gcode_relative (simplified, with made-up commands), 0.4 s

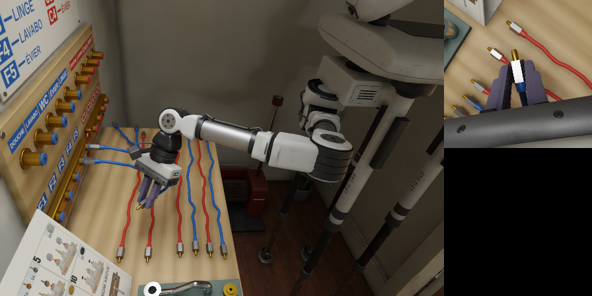R 788 234 135, 32 35 -88, 72 -69 -1, 18. Camera 737 754 709, -19 -78 -60, -98 15 12

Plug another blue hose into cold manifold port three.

G91 G1 X47.4 Y-37.2 Z25.7 A0.1 B0.4 C-28.0 S0.4
